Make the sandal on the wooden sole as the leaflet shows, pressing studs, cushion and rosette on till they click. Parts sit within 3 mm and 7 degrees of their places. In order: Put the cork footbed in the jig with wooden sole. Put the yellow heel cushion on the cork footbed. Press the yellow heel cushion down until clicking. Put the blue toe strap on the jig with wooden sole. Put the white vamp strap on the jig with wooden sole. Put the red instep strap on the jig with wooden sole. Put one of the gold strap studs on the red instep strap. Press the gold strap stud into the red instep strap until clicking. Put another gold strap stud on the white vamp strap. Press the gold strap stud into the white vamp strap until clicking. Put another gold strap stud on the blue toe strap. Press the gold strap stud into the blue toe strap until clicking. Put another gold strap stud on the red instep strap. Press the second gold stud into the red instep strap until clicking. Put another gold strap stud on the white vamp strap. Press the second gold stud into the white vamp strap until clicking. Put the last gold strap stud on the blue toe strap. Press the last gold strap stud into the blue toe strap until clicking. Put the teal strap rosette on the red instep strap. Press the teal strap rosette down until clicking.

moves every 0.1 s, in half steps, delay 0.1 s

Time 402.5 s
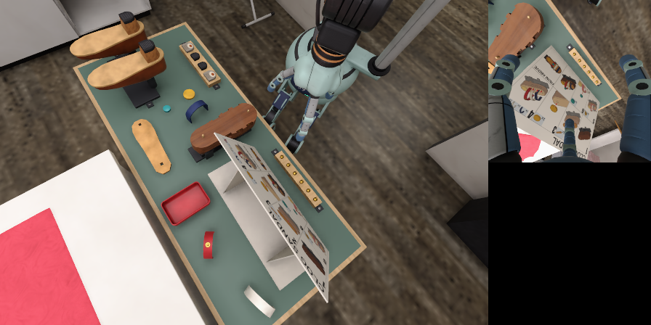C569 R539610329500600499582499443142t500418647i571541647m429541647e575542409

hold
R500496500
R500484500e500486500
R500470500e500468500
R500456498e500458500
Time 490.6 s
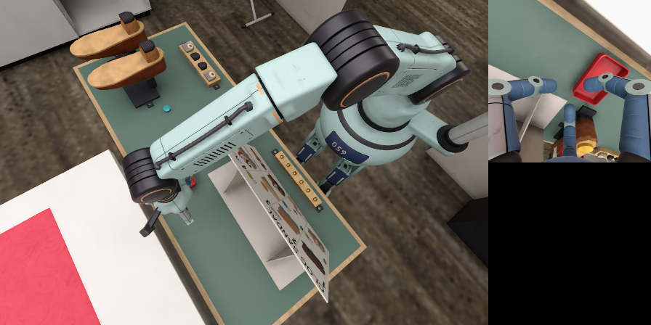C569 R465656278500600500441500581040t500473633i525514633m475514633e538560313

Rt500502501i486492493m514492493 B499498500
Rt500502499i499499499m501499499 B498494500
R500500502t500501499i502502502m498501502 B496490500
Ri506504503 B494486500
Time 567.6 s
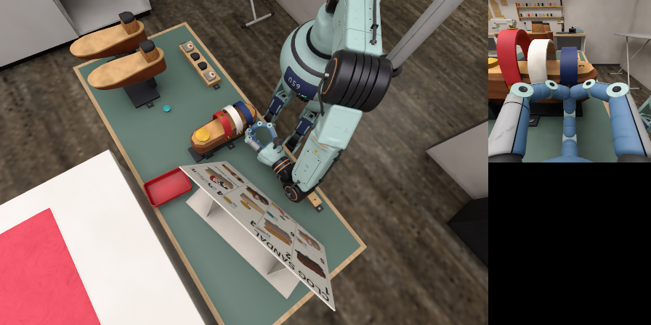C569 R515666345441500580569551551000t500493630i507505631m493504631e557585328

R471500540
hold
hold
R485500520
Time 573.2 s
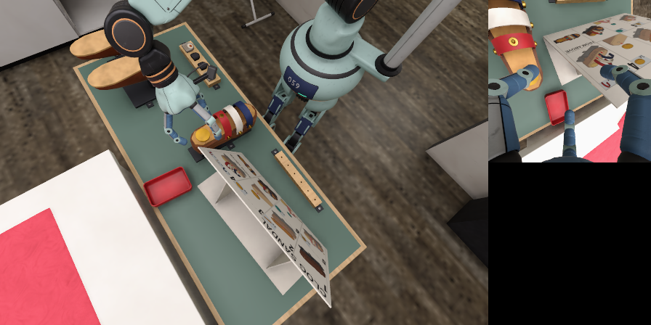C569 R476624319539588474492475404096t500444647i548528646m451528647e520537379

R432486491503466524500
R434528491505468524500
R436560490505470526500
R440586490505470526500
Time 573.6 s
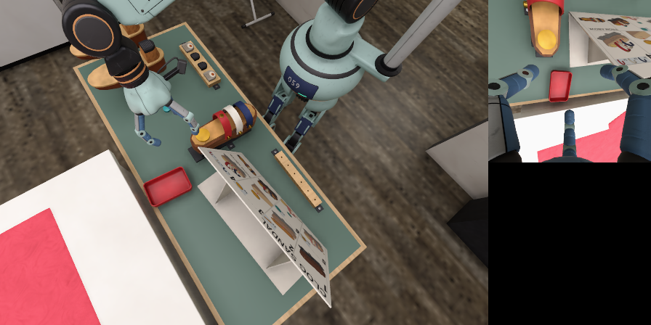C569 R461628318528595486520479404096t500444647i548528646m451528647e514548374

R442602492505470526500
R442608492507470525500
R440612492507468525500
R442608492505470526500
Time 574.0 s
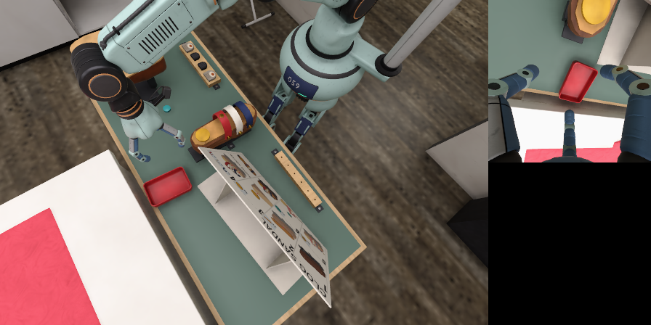C569 R447651317512599496545491411096t500444647i548528646m451528647e508564368

R448604491505472524500
R465586493504480518500
R481564496501490510500
R494532499
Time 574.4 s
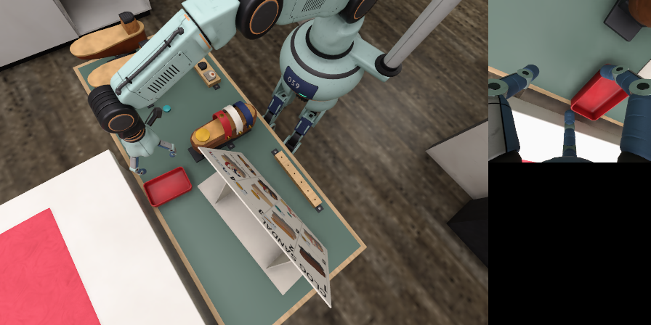C569 R439669316501600500559500419096t500444647i548528646m451528647e505577364

hold
R500502500
hold
hold
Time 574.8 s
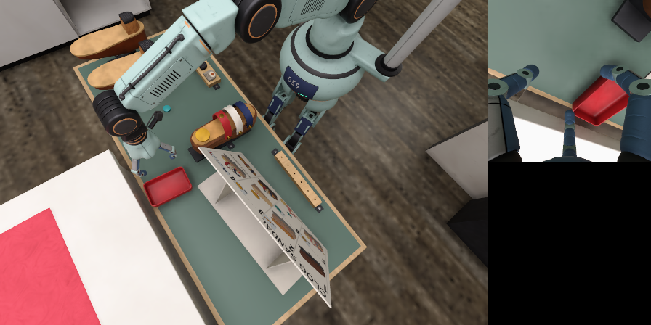C569 R439671316500600499559500419096t500444647i548528646m451528647e505578364

hold
R496520497
R491542493
R491550491
R496540486
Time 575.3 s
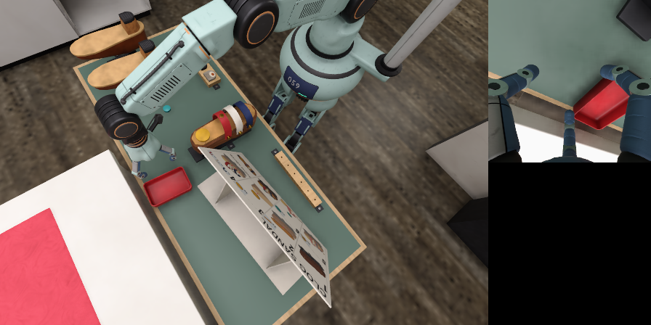C569 R437676315500600500559500419096t500444647i548528646m451528647e504586363

R507522479
R519508473
R524500471
R524500469
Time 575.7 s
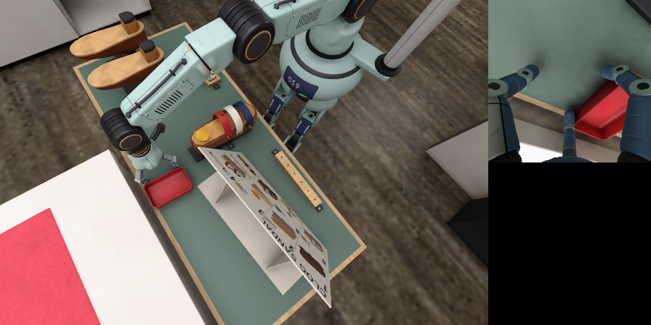C569 R440681310500600499559500419096t500444647i548528646m451527647e505590361

R524500469
R526500468
R524500471
R524500471
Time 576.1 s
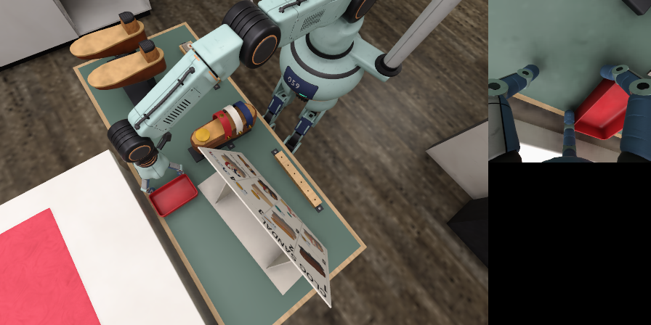C569 R445680303500600499559500419096t500444647i548528646m451527647e508590357

R521498475
R514494484
R503478496
R495460507
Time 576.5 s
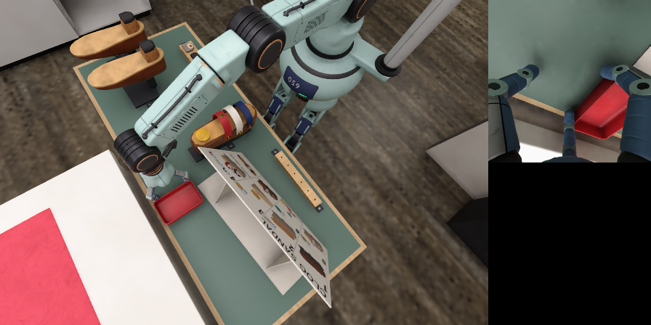C569 R449679299500600500559500419096t500444647i548528646m451527647e510589355

R495450509
R499452504
R500472502
hold
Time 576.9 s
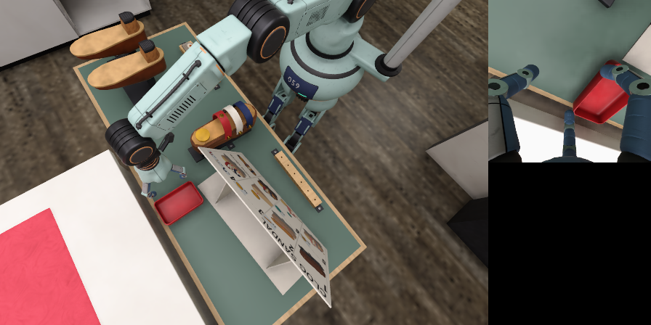C569 R448669300500600499559499419096t500444647i548528646m451528647e510582357

hold
R498500500
hold
R501500504t500507500i494497500m506497500
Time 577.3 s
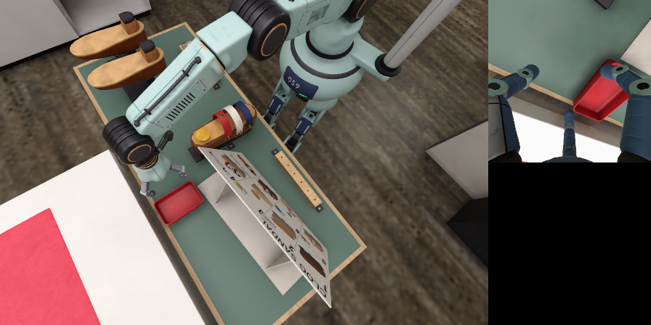C569 R448669300500600499559500419096t500444647i548528646m451528647e510582357

R497498525500508500500t500513499i489494499m511494500
R493496551500516500500t500512498i489494498m511494499
R487500582500524500500t500511494i489494494m511494494
R484504605500530500500t500510491i487493488m510494489
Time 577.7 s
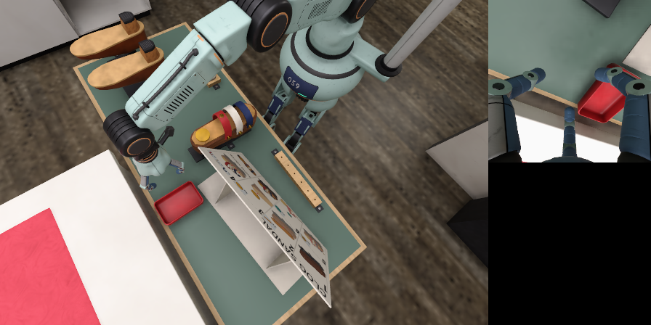C569 R447669308500600499552499415072t500457645i538522645m461522646e509572362

R483506617500534500500t500512489i489494489m510494488
R484506619502534500500t500511492i491494493m509495492
R483506617502534500500i493496497m509495496
R483506615500534500500m503499498
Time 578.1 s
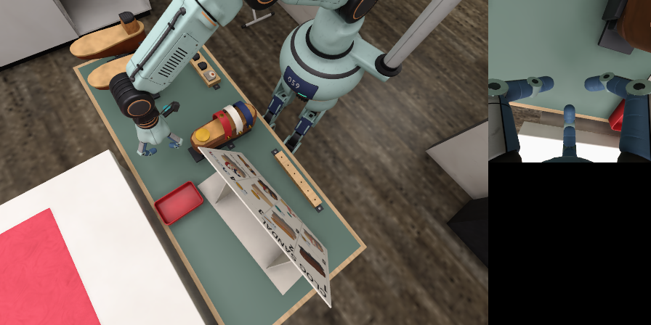C569 R443670333499600499529500404043t500471634i525514633m474515634e506560374

R483506615500534500500t500502499m504498499
R483506617502534500500t500498502
R484510607502530500500t500496502i496497498m506497498
R486514593500526500500t500503499i500499500m501499500
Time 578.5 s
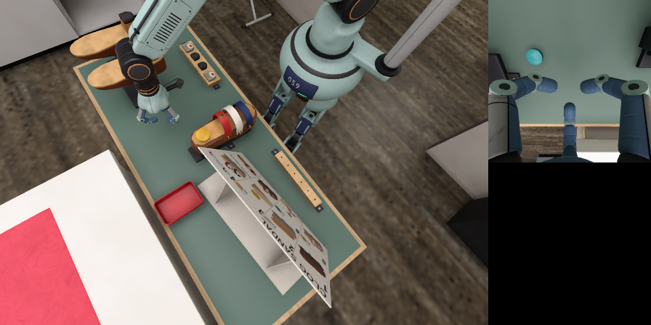C569 R439672359499600499503499400036t500472634i521512632m479512632e503555386

R492524560500518500500t500505498i501500500
R495530527502508500500
R499522506
hold
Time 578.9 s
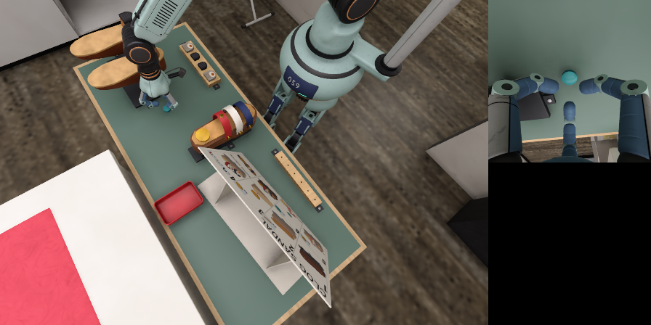C569 R438677370500600500492500400032t500476632i521512632m480512632e500557390

R500500500500500500500
R500500500
R500504500
R502522498
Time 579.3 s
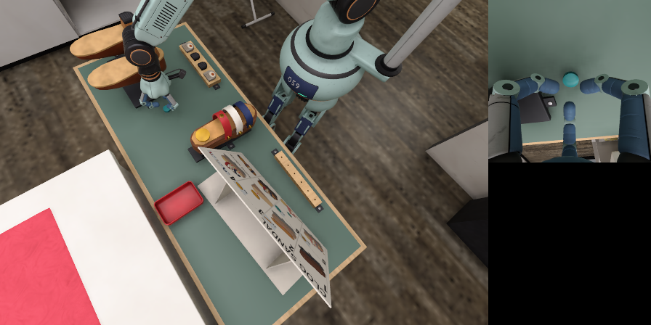C569 R438677370500600500492500400032t500476632i521512632m479512632e500557390

R504540499
R504540499
R502530500
R500516498
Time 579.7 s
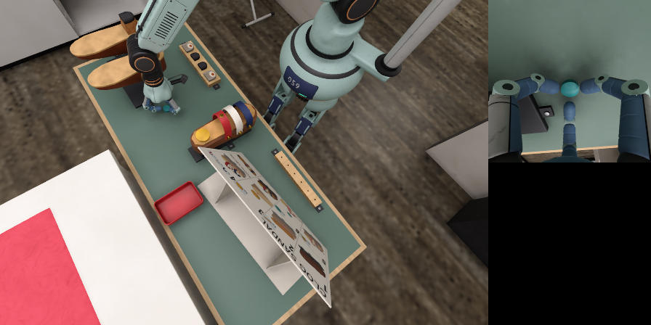C569 R438685370500600500492500400032t500476632i521512632m479512632e498562389

hold
hold
Rt500504500i496498500m504498500
hold
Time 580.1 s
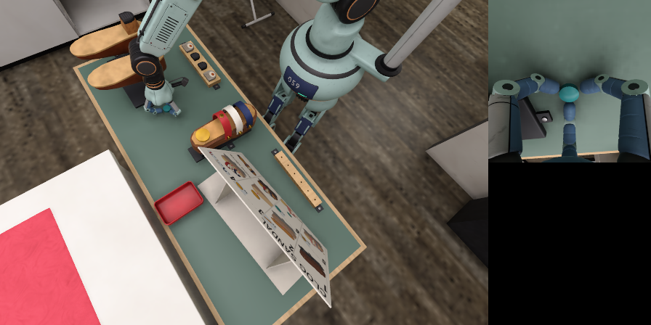C569 R438686370500600500492500400031t500477632i521512632m480511632e498562389

Rt500504500m504498500
Rt500503500i496498500m504498500
Rt500499500i499500500m501500500
Rt500500499i497498498m503498498
Rt500503497i495497496m505497496
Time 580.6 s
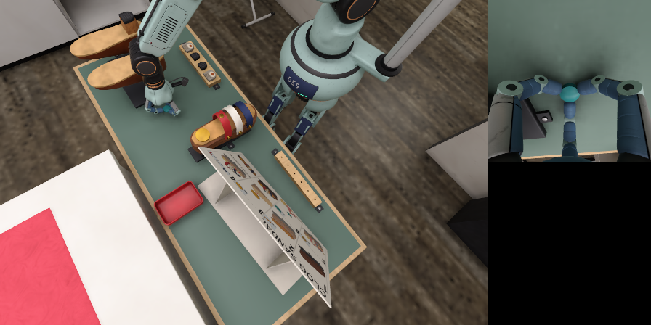C569 R438686370500600500492500400025t500479633i518510633m483510633e498562389

Rt500505497i493496496m507496496
hold
Ri494497497m506497497
hold
hold
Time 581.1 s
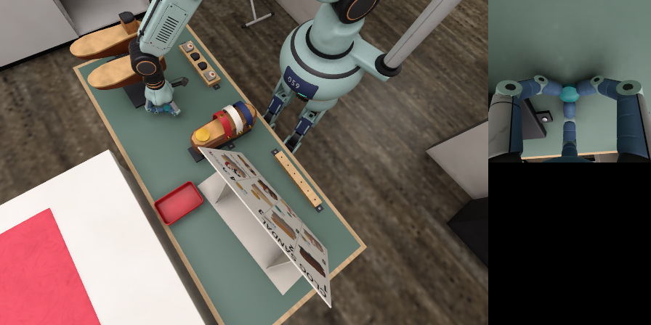C569 R438686370500600500492500400023t500480632i517509632m484509632e498562389

R504478499m505497497
R513454494500498500500
R532436484500494500500
R553430473500490498500
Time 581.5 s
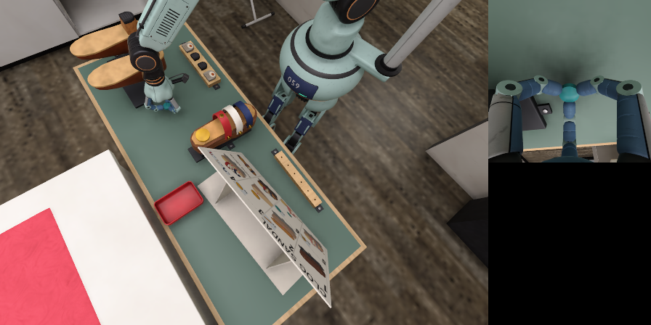C569 R442678368499600500494500400023t500480632i517509632m484509632e502554388

R566422465500486500500
R572420462500484500500
R576418462500484498500
R576420462502484498500
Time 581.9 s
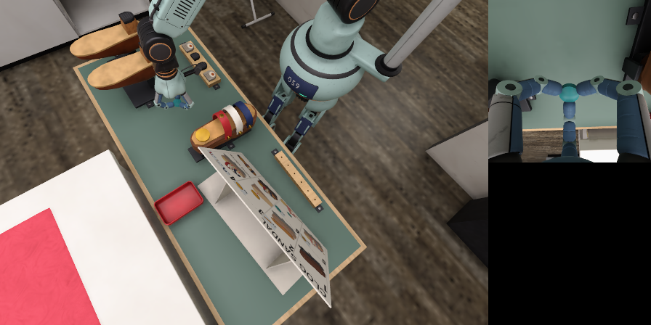C569 R457660360499600499505499400023t500480632i517509632m484509632e516537386

R574422462502486498500
R573420460500484498500
R575426460500484500500
R579438457500484498500
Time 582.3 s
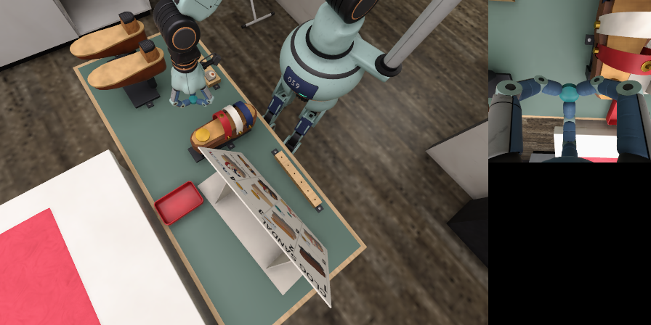C569 R474643351499600500517500401023t500480632i517509632m484509632e532525387

R583464455500486498500
R581488457500488498500
R556510468500492498500
R524524485500496500500
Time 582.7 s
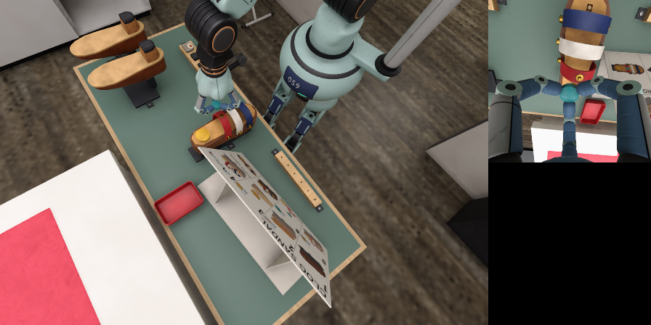C569 R490639343499600500526500403023t500480632i517509632m484509632e541520385

R507520495
hold
R500500500500500498500i495496497
hold
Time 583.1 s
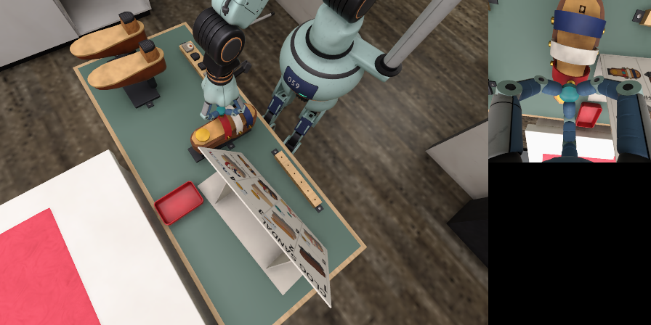C569 R491641342500600500526500404023t500480632i517509632m484509632e541521384

hold
R502512498504500499500
R504524497506500499500
R502526498504500499500
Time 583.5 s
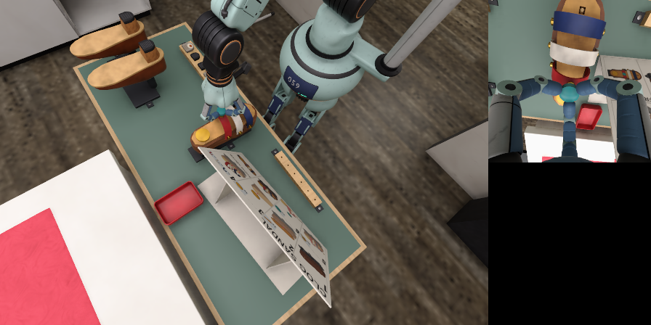C569 R491644342500600502526502404023t500480632i517509632m484509632e540522382

R500520500
hold
hold
Rt500506497i492495495m508495495
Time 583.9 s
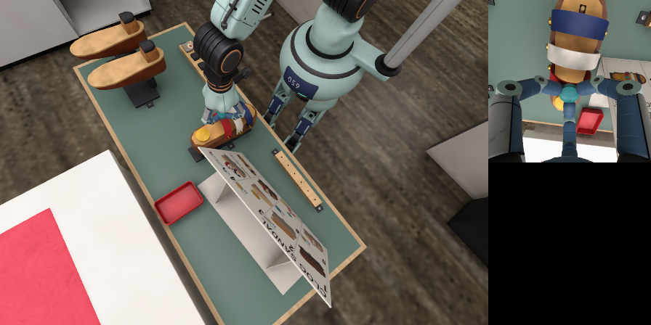C569 R491646342500600503526503404022t500480631i517509631m484509631e539523381

R500498500t500507496i491494494m509494494
Rt500502499i497498498m503498498
Rt500499500i501501500m499501500
Rt500497500i503502500m497502500
hold
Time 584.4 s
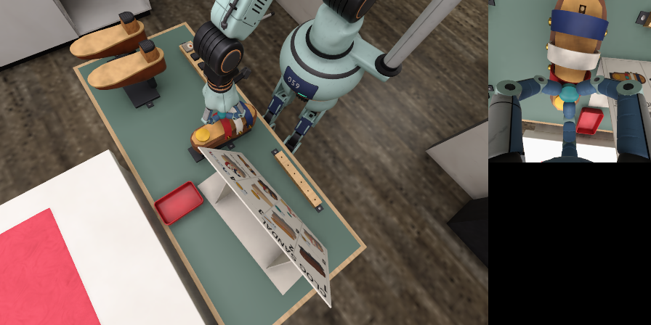C569 R491646342500600503526503404025t500479632i518509632m483509631e539523382

hold
R500498500m498501500
R500486502496500501500t500499501i501501501m498501501
R500476502494500501500
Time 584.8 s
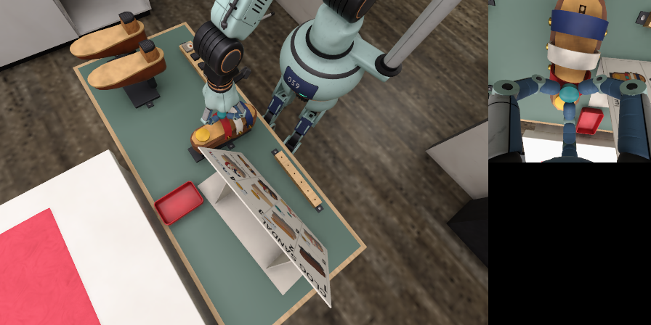C569 R491645342500600502526502404029t500477632i520511631m481511631e539522382

R500482502m499501501
hold
R500500498
Rt500506500i496498500m504498500
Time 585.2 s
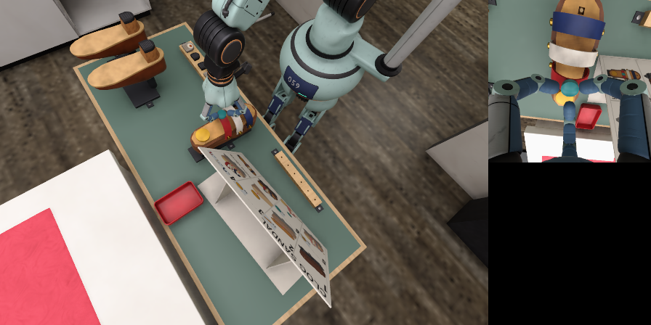C569 R491643342500600500526500404031t500476633i520511632m480511632e541521384

hold
Ri496498500
Rt500504500i496498500m504498500
Ri496498500m504498500
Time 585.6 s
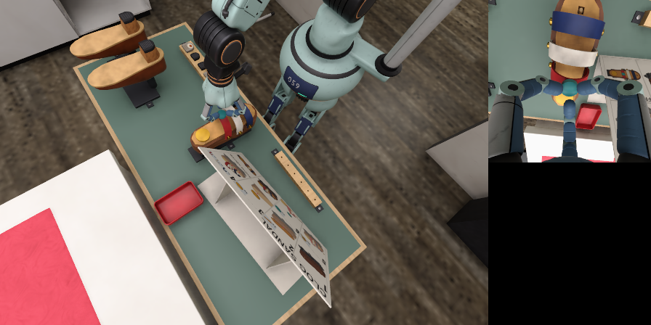C569 R491643342500600500526500404022t500482633i517509632m483510632e541521384

Rt500503500i496498500
Rt500504500i496498500m504498500
Rt500504500i496498500m504498500
Rt500504500i496498500m504498500
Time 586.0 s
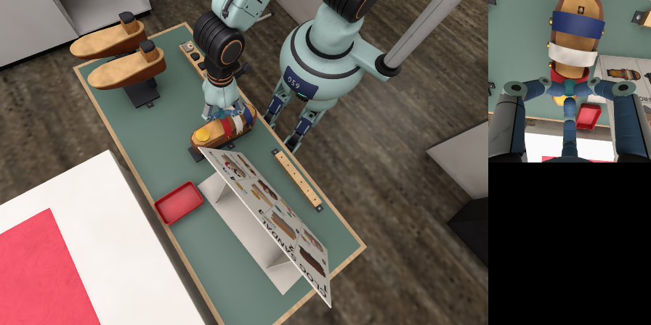C569 R491643342500600500526500404012t500486633i512507632m488507632e541521384

Rt500505500i496498500m504497500
Rt500505500i496498500m504497500
Rt500505500i496498500m504497500
Rt500505500i496498500m504498500
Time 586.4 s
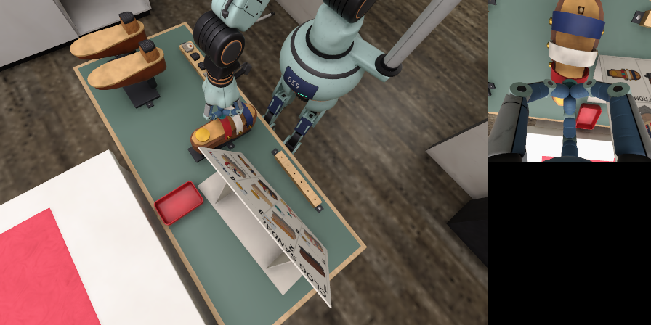C569 R491643342500600500526500404001t500492633i507504633m493504633e541521384

R500510500t500501499i498499499m502499499
R500520500t500503497i496497497m504498497
R500524500t500507495i491494493m509494493
R500532500500500500500t500515489i481489483m519489483
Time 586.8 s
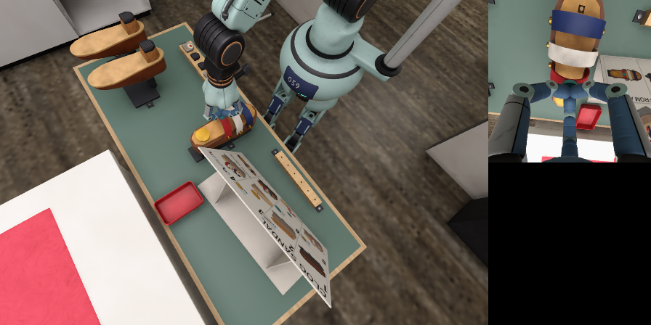C569 R491644342499600500526500404000t500493632i507504632m493504632e540522383

R500540500t500522482i474484472m526485472
R500544500i474485473m526485473
R500546500m526485474
Ri475484474
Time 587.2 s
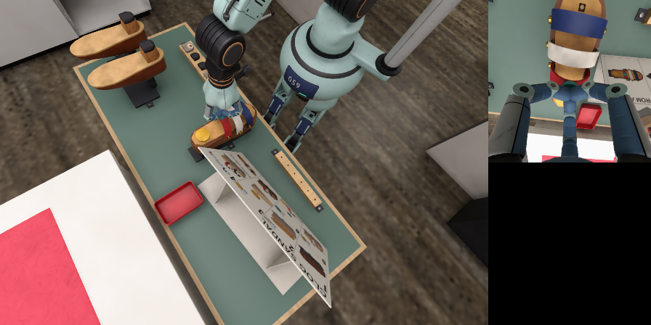C569 R491645342498600499526499404000t500495630i506504629m494504630e539522383

hold
hold
R500520500
R500492500t500490503i507503503m493504503
R507458507t500478502i518509502m482510502
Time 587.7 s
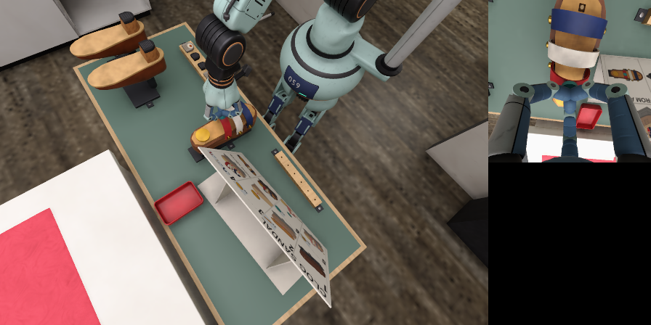C569 R491644342499600500526500404000t500495631i506504631m494504631e540522384

R517422518t500473505i528516510m472516510
R526400527t500476510i526515513m474515513
R530398528t500482511
R525416523t500489508
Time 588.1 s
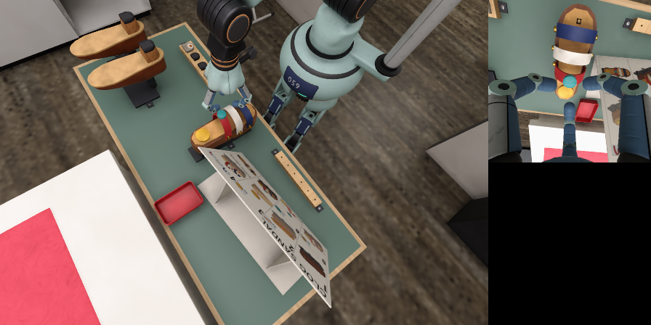C569 R495627346499600499526500404056t500466639i532518642m468519642e552513394

R517442518
R507470509i501501501
hold
hold
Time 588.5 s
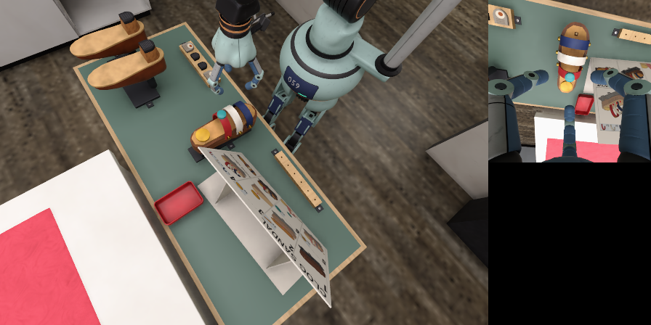C569 R498616349499600500526500404068t500458645i536521644m464521644e557510398

R500502500
hold
hold
hold
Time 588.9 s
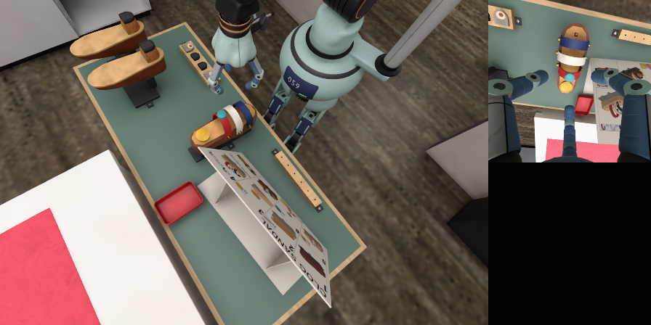C569 R498616349500600500526500404068t500458645i537521645m464521644e557510398

hold
hold
hold
hold
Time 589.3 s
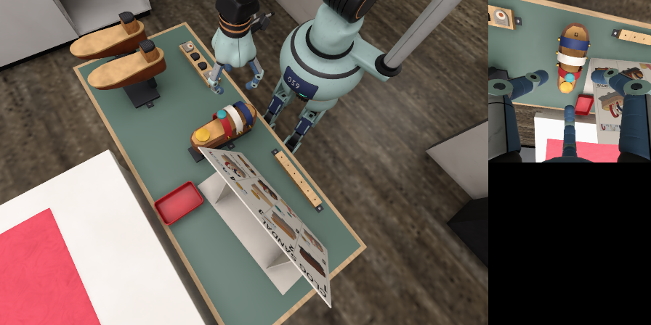C569 R498616349500600500526500404068t500458645i536521645m464521644e557510398

hold
hold
hold
hold
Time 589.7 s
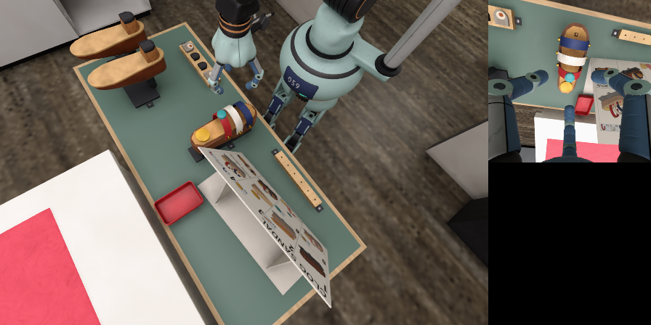C569 R498616349500600500526500404068t500458645i536521645m464521644e557510398

done
